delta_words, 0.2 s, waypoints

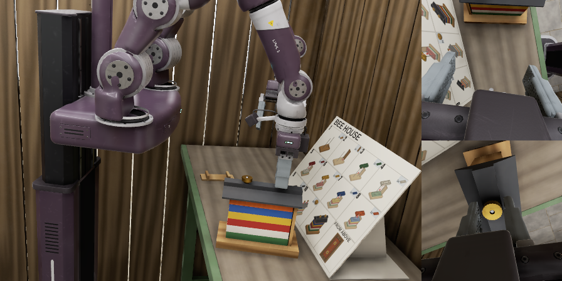R 202 380 921, 1 100 1, -15 1 -99, 33. L 210 305 1095, -11 88 -45, -97 1 25, 94. Base. Camera 555, 3 31 95, 100 -9 0

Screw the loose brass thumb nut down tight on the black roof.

R right 0 ccw 26 L right 0 open 1 B500500500
